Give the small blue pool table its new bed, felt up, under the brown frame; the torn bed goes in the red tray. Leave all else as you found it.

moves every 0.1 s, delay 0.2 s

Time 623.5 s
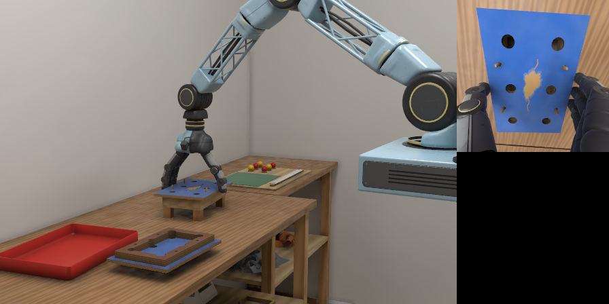C509 R474603742498600500407498535152t500403672i530586678m500586678r470586677e544458688

Rt500512506i500489501m500489501r500489501
hold
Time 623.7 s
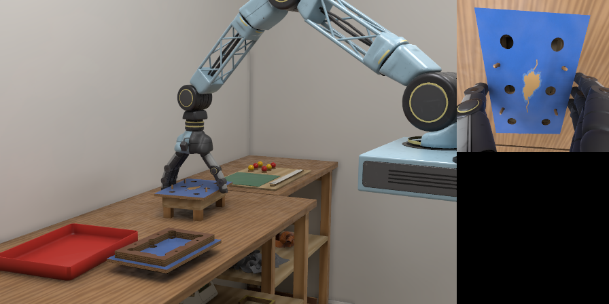C509 R474604742498600500407498535152t500401672i530586678m500587678r470587678e544459688

R500499500i500492500m500493500r500492500
R500496500i500494501r500494501
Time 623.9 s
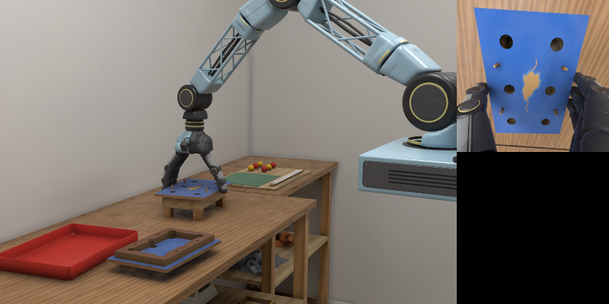C509 R474604742498600500407498535152t500402673i530583679m500583679r470583678e544459688

R500492500t500511505
R500484500
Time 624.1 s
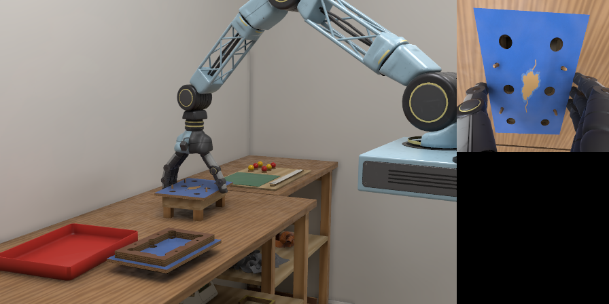C509 R474604742498600500407498535152t500402673i530582678m500583678r470583677e544459688

R499479498
R493478488
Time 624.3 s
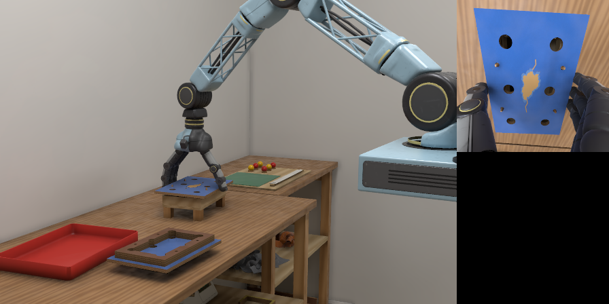C509 R474601742498600500407498535152t500402673i530582678m500583678r470583677e545458687

R485483475500500499500
R475489461500500498500
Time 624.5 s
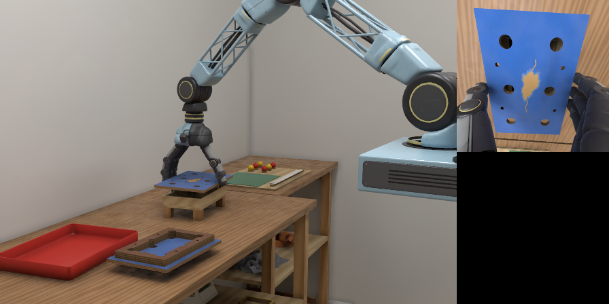C509 R474596741498600501407498536152t500402673i530582678m500583678r470583677e546455686

R469494451500500498500
R467497446499501497500
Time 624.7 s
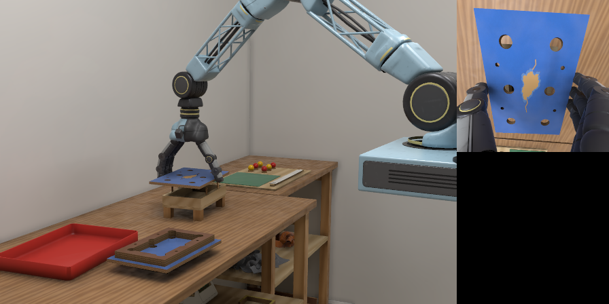C509 R469593734499600500407499536152t500402673i530582678m500583678r470583677e545453683

R466499445
R466502445499500498500t500510505
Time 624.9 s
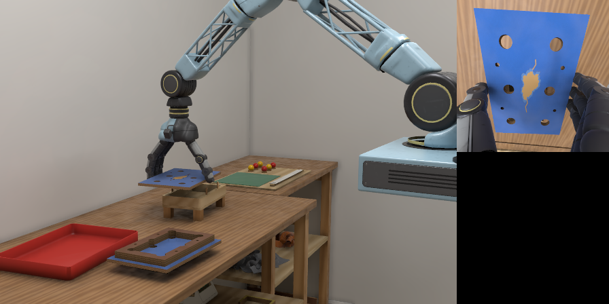C509 R462592723500600500407500536152t500402673i530582678m500583678r470583677e541453677

R467503444499500498500
R466503445499500498500
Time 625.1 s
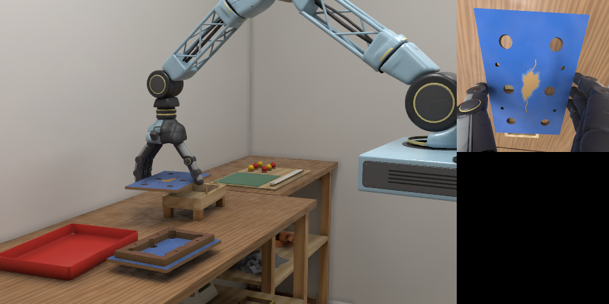C509 R454592711502600499407502536152t500402673i530582678m500583678r470583677e536454670

R466504445499500498500
R466505445499500498500
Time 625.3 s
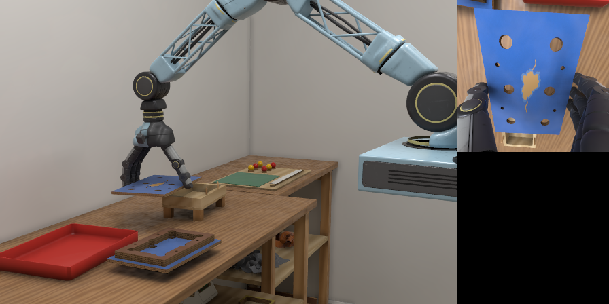C509 R447593699504600499407504537152t500401673i530582678m500583678r470583677e532456664

R466506445499500498500
R467507445499500498500t500509504
